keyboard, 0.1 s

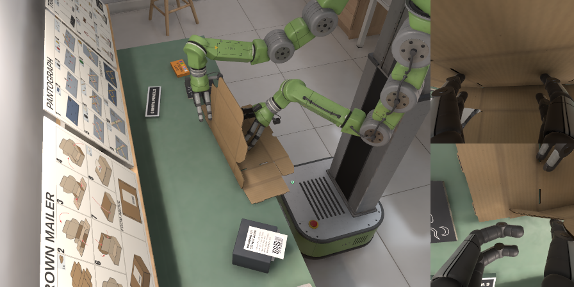R -71 1073 1121, 2 99 -13, 22 -13 -97, 51, tips 18 21 114, 18 88 140, -18 100 131, -18 17 119. L 78 1091 999, -73 67 -16, 19 -2 -98, 126, tips 22 73 146, 18 -73 147, -18 -73 147, -18 73 147. Base. Camera 1919, -1 76 65, 100 1 0

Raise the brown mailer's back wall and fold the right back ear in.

R> z16 index 0 3 -2 middle 0 1 -1 L> x17
